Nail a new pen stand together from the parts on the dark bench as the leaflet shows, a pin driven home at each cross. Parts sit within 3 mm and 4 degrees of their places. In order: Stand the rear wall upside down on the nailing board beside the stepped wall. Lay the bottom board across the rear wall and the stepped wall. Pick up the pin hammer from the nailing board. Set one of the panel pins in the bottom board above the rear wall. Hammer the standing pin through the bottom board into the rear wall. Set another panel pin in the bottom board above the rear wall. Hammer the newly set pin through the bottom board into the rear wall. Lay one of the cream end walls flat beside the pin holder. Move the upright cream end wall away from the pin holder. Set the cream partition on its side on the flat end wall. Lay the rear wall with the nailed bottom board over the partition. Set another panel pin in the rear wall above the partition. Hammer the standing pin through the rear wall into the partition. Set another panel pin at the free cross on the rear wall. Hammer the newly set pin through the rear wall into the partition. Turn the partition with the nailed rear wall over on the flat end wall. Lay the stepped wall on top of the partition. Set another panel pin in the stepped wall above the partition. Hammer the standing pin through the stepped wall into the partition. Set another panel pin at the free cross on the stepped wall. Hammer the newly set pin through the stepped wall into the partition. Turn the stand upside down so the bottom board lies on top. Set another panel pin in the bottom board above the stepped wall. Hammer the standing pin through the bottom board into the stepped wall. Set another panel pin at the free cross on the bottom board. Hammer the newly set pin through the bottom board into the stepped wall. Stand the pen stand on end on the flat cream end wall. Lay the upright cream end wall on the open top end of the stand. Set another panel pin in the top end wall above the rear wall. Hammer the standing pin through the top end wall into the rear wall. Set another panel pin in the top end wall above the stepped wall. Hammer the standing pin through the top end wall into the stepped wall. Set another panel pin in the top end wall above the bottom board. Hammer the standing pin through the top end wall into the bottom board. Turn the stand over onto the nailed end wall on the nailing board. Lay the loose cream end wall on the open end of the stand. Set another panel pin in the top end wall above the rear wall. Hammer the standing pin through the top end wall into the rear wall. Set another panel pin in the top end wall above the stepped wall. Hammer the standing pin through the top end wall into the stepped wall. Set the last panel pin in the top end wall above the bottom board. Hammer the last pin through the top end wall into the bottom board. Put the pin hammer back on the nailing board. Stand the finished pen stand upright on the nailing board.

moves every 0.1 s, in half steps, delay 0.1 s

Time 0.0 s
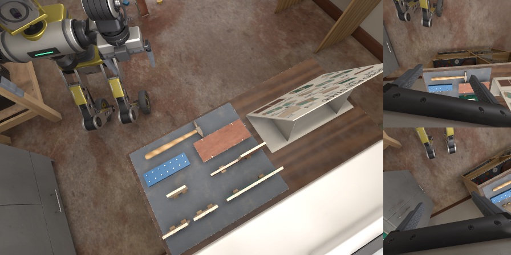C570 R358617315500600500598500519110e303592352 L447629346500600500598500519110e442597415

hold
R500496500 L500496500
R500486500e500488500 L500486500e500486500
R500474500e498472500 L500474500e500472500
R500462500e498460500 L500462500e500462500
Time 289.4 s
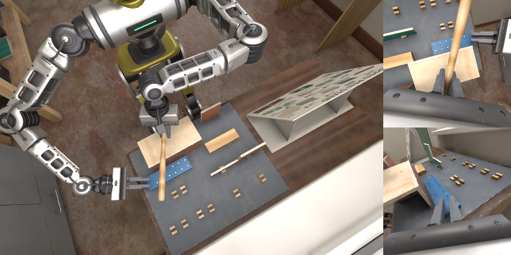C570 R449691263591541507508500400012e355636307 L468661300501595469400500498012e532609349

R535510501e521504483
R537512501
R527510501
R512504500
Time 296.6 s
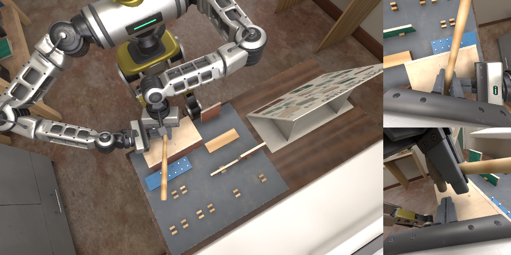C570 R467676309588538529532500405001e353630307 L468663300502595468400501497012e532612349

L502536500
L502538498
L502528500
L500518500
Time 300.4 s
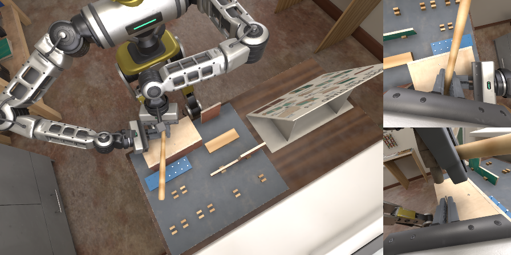C570 R466676309587539529532500405005e352629308 L468661300501594467400499497012e533610349

hold
hold
hold
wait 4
L502526500
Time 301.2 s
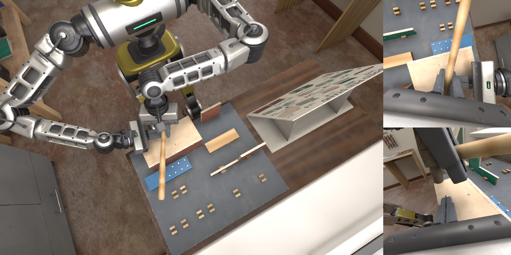C570 R466676309588538529532500405001e352630308 L468661300501594467400499497012e533610349

L505590497
L505594497
L498480498
L496446501
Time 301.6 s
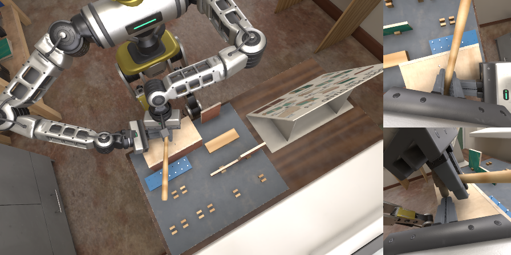C570 R466676309587539529532500405001e352630308 L468671300500595468400499497012e533615350

L499524496498500498500
R498508498498500502500 L506576499
L500482500
L498444500
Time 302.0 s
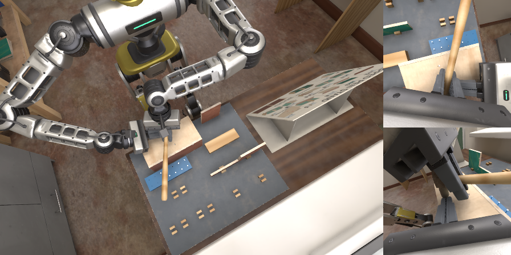C570 R466676309588539529532500405001e352630308 L468671300500595468400499497012e532616349

L501526496
L506580499
L500484500
L496412501
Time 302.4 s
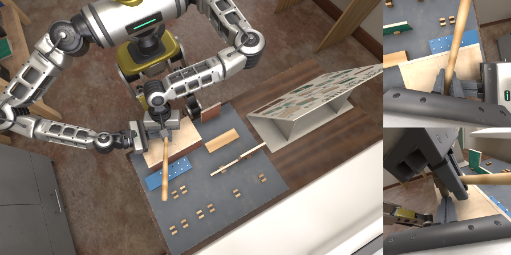C570 R466676309587539529532500405001e352630308 L468672300500595468400499497012e532616349

L492420500
L496470503
R500508500
hold
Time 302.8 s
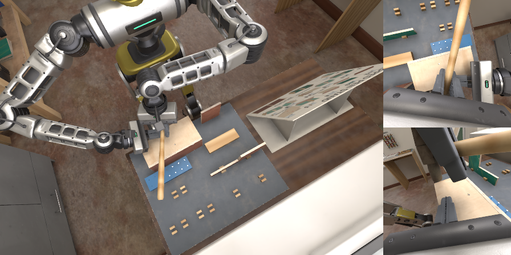C570 R466676309588538529532500405000e352630308 L467660300501594467400500497012e532610349

hold
R500500500500500500500
hold
hold
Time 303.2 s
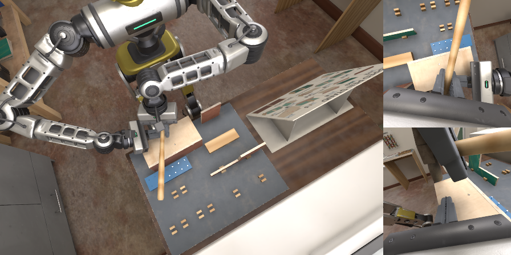C570 R466676309588538529532500405000e352630308 L467660300501594467400500497012e532610349

hold
R500502500500500500513
hold
hold
R500500500
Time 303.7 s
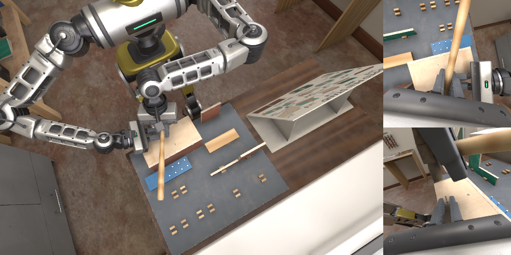C570 R466676309588538529532500405013e352630308 L467659300501594467400500497012e532610349

hold
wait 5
R500498500498500502500
R493498497499500504500
R483498495499500506500
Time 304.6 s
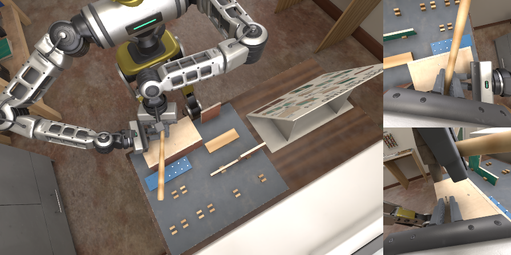C570 R466676309587539529532499405013e352630308 L467659300501594467400500497012e532610349

R481498496499500506500
hold
R494500509
R489500527
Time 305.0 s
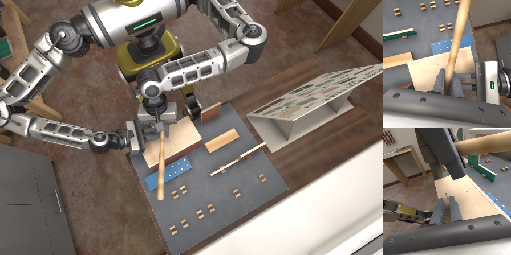C570 R463675308586542529532500405013e350627309 L467659300501594467400500497012e532610349

R493500534
R506500531500500500487
R513506522
R508512511
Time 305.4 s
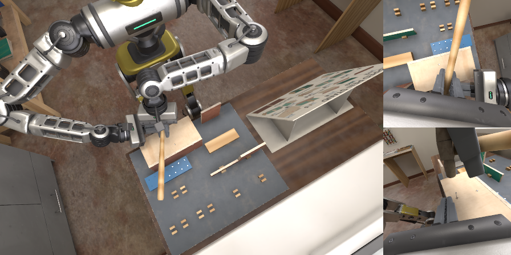C570 R463675315586542529532500405000e349627310 L467659300501594467400500497012e532610349

R503512504
R500508498
hold
hold
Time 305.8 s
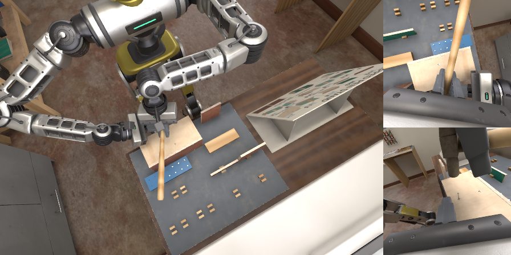C570 R464676316586541529532500405000e350628309 L467659300501594467400500497012e532609349

L500510500498500498500
L500516502493500497500
L498512502
L502514500
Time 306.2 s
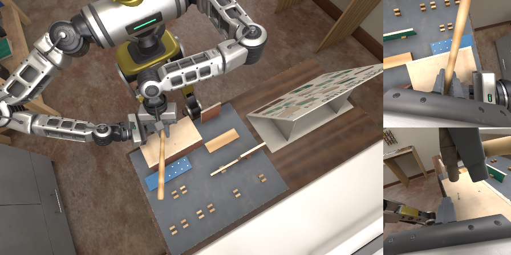C570 R464676316586541529532500405000e350628310 L467662301502593464400501497012e532610349

L506568499
L510606498
L502518500
L498440502
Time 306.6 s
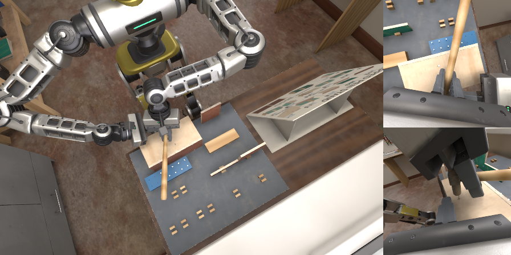C570 R464676316586542529532500405000e350628310 L468671301501594465400500497012e533616349

L499494494
L506578501
L502518500
L498430502
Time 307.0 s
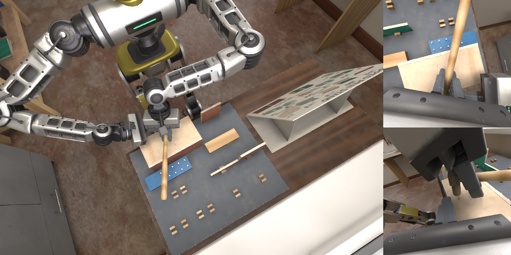C570 R464676316586542529532500405000e350628310 L468672301501594465400500497012e533616349

L499494494
L506592501
L504524499
L496422503e496448499
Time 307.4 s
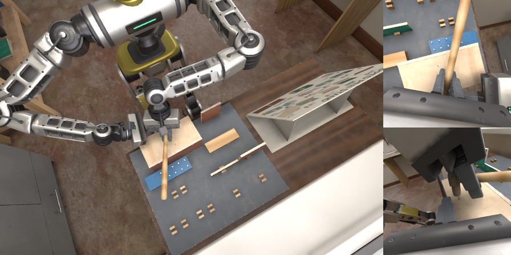C570 R464676316586542529532500405000e350628310 L468672301501594465400500497012e532617349

L498492492
L506602501
R500508498500500502500 L504534501
R500506498 L496406503
